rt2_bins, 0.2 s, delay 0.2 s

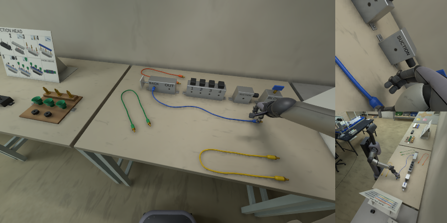R 530 -429 887, 1 -16 -99, 98 -21 5, 32, tips 12 17 104, 20 62 105, 5 62 105, -8 34 56. Base. Head 0 49. Camera 129 -2 1383, 66 0 -75, 0 -100 0

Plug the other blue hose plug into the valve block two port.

0 129 128 125 128 128 128 154 128 128 128 128 128 128 128 128 128 128 128 128 128 128 128 128 128
